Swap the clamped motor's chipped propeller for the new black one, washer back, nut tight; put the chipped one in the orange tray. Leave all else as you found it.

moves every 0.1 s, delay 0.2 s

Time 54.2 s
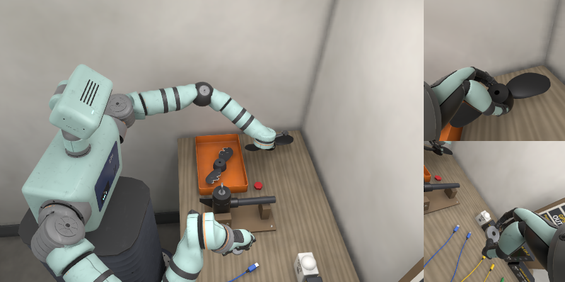C546 R516706351500600500595500532016t514519591i515558592m506538553e458713305 L560760502543588519541500409046t512491604i518434605m504432606e489690496

L476465463500483501500t503477496
L476465464500483501500i499513498
L476465464500484501500t502478497
L475466463499484501500m500509498
L475465463499483501500
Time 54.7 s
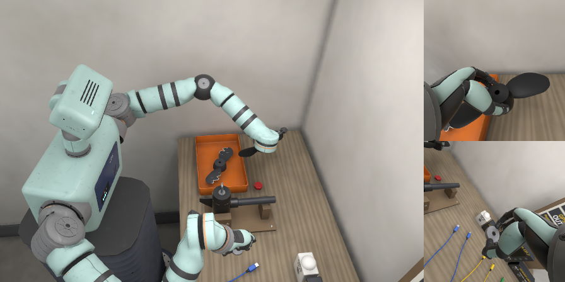C546 R516707351500600500595500532016t514519591i515558592m506538553e458713305 L547741482536588532567499426046t513491605i518434605m503432606e491676488

L476465464500483501500
L476465464500483500500t501476496i499514497m501510498
L476465464500483500500t501474495i499515497
L476466464500484501500
L476466464500484501500e492478466
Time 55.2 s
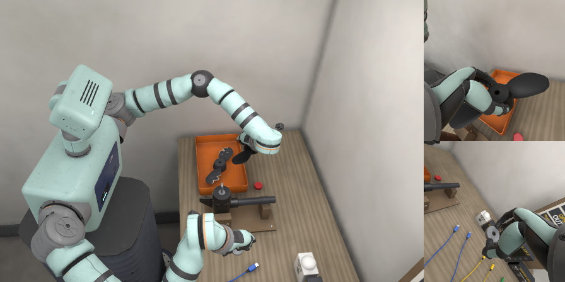C546 R516707351500600500595500532016t514519591i515558592m506538553e458713305 L534723463525588541586499449046t513491605i517434605m503432606e490664476

L475467463499483500500i500515497e491479467
L473471462499483500500e491483468
L472482460500483500500e492491471
L471493458500483500500t502475495i499514497e497500475
L472509460499484501500t502476496e503511482
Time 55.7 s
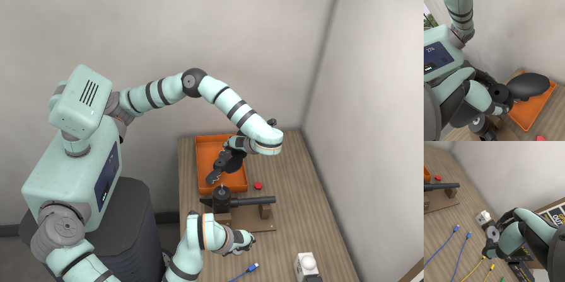C546 R516707351500600500595500532016t514519591i515558592m506538553e458713305 L521707443511588546598499478046t512491605i518434605m503432606e485652461

L475520464499485501500
L481522474499487500500
L487519484499490500500t502477496i499513498
L492511492
L496503498499498500500m500509498
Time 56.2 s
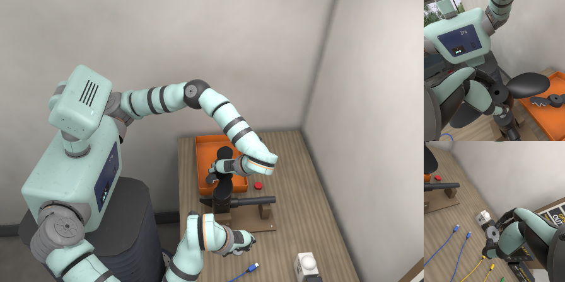C546 R516707351500600500595500532016t514519591i515558592m506538553e458713305 L509714424498588547600500504046t512491605i518434605m503432606e487658455

hold
hold
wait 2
L498499502
L498500503
hold
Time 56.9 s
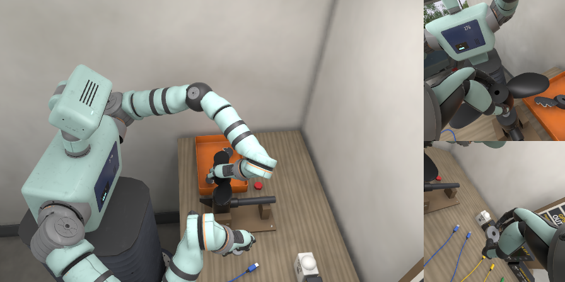C546 R516707351500600500595500532016t514519591i515558592m506538553e458713305 L508716422497588547600500508046t513491605i517434605m503432606e488661455

hold
hold
L498511500
L498522500501500501500
L498523501
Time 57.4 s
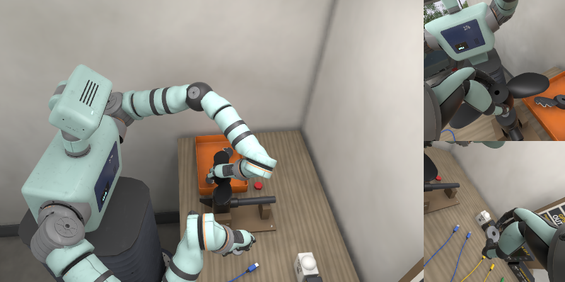C546 R516706351500600500595500532016t514519591i515558592m506538553e458713305 L508717423497588547600500508046t513491605i517434605m503432606e488661456

L498519501
L498515501t501476496i500514497m501510498
L498512501
L498511501
L499515502t500474495i499515497
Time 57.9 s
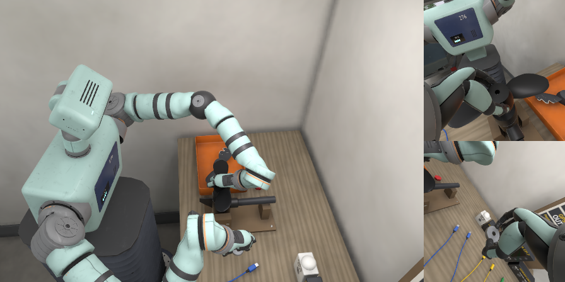C546 R516706351500600500595500532016t514519591i515558592m506538553e458713305 L507728422496588548600501508046t514492605i518434605m503432605e491669455

L500514502t501473495
L499509502t503473495m500510498
L498504502
Lt503475496
hold
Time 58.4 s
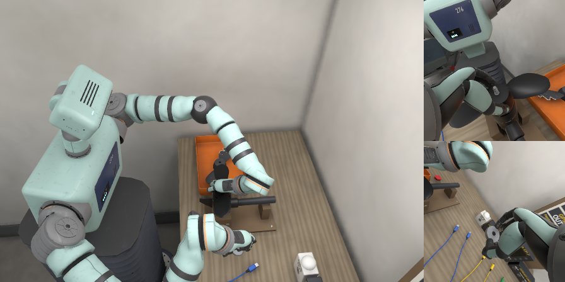C546 R516707351500600500595500532016t514519591i515558592m506538553e458713305 L507735422496588548600501508045t513491605i518435605m503432605e492673455

Lt502476496i499513498
Lt502482498i499510499m500507499
L498499502t501494500i500504500m500503500
L498500502t500501500i501500500m500499500
Lt500501500i500499500m500499500
L499499502t500501500i500498500m500498500
L499498502t500501500i500498500m500497500
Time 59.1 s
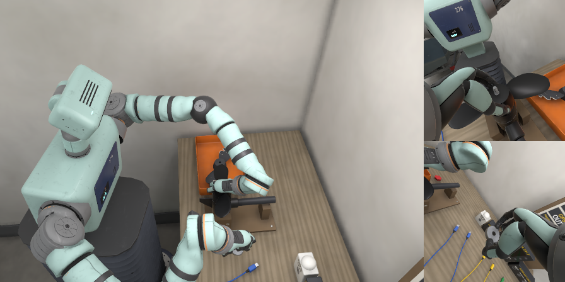C546 R516707351500600500595500532016t514519591i515558592m506538553e458713305 L507735422496588547600501508049t514494605i518434605m503431606e492674455

L499496500t500504500i500493500m500494500
L499489496t500507500i500489500m501491500
L499480491t499505500
L500474489499498500500
L503471492498495499500m500499500
L511473504496489499500
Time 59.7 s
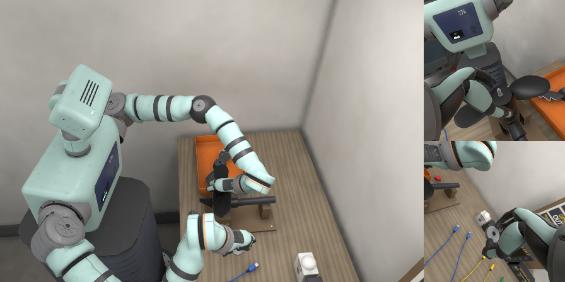C546 R516707351500600500595500532016t514519591i515558592m506538553e458713305 L508731420496588547600501508065t513500605i518423605m503422606e491671453

R499498504 L519478517495485499500
R498501516 L523484525494484499500
R496504528 L523488528494483498500
R494506540e513503518 L523495529495483497500
R493508550e517504525 L522501529495483497500
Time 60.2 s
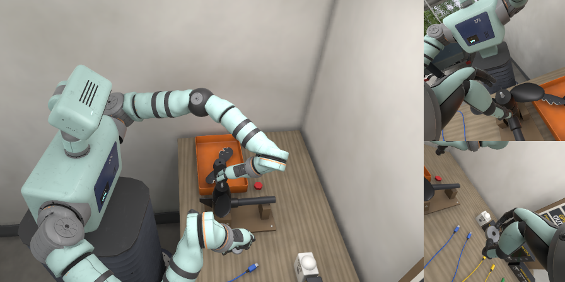C546 R516707353500600500595500532016t514519591i515558592m506538553e458713306 L516718423488591539596501529067t513501605i518421605m503421606e490666457

R493509554e517502528 L521508527495483497500
R493509554e517501531 L520514526495483496500
R492509554e516502533 L517521523495483496500
R492509553e515503535 L514525520495483496500
R493509553e514503538 L512527518496483495500
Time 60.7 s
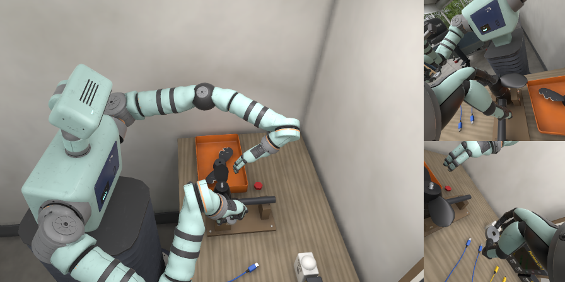C546 R513713379500600499595500532016t514519591i515558592m506538553e467713318 L529721437482595524581500558067t513501605i518421605m503421606e492672470

R492510553e512503540 L511529516496484495500
R492509553e509503541 L510529515496484495500
R493508550e506503540 L509530514497483494500
R493507540 L509530513497483494500
R494505528 L509530513497483494500
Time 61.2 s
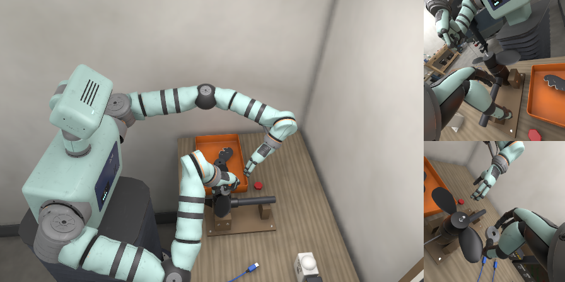C546 R510719409500600499595500531016t514519591i515558592m506538553e474713339 L537737447484598511559501581067t513501605i518421605m503421606e492683483

R497501514 L510530512497483493500
L510529512498483493500
L509529512499483494500
L508528511499484494500
L507523509499487494500
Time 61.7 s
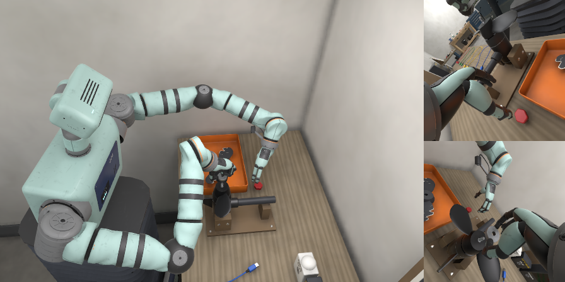C546 R508722422500600500595500532016t514519591i515558592m506538553e475713350 L543755454493600502529500596067t513501605i518421605m503421606e489693495

L504516507499491496500
L501507503500496498500
L499501500
L498498498500500499500
hold
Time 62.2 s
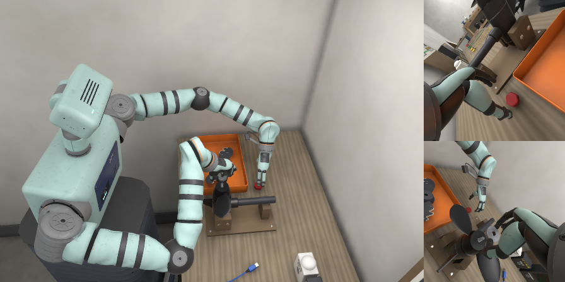C546 R508722422500600500595500532016t514519591i515558592m506538553e475713350 L548766459499600500508500600067t513501605i518421605m503421606e486699501

hold
hold
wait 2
R498498498 L498497497
hold
hold
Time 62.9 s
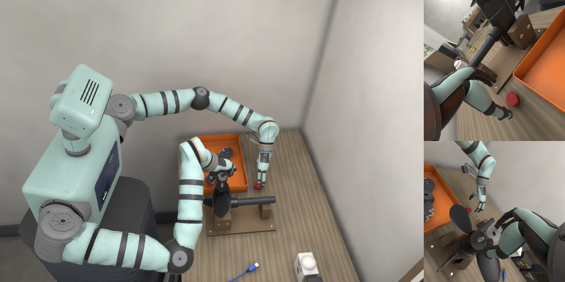C546 R508722422500600500595500532016t514519591i515558592m506538553e475713350 L548766459500600500508500600067t513501605i518421605m503421606e486699501

hold
R499510499 L499511499500498500500t500497500i500504500m500503500
R499520498 L499523498500497500500t500491500i500509500m500509500
R499521498 L498524498500498500500t500494500i500501500m500504500
R499517499 L498521499t500493500i499504500m500502499
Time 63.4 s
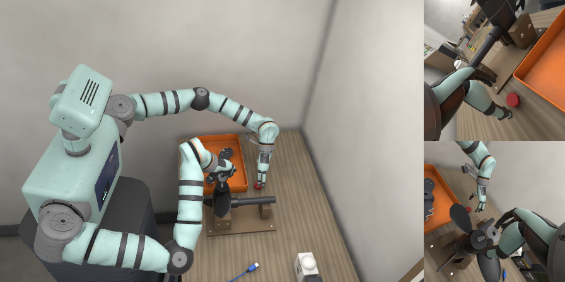C546 R508723422500600500595500532016t514519591i515558592m506538553e475715350 L548768458500600500507500600066t513500605i518422605m503422606e486701501

R498512500 L498516499501499500500t500499500i500502500m500502500
R498509499 L498512499t500496500i500504500m500505500
R498505499500499500500 L498506500i500504500m500505500
Re498505501 L498501499500500499500t500493500i500505500m500502500
L498498499t501484498i500511499m500505499
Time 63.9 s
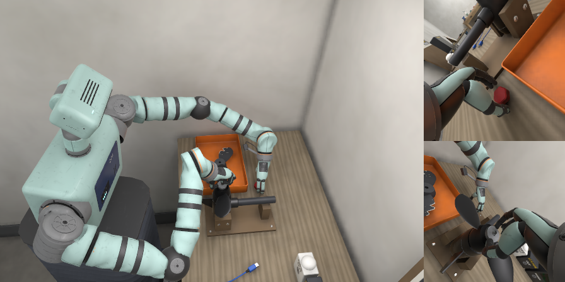C546 R508733422500600500595500532016t514519591i515558592m506538553e472721348 L548780458500600500505500600051t513492605i518429605m504429606e486708496

Lt500498500i500502500m500502500
Rt501509497i501491497 Lt500501500i500501500m500502500
R499499499t500503499i500497499 Lt499503500m500506500
Rt500499500i500501500 L498498500t500501500m500512500
Rt500499500 Lm500512500
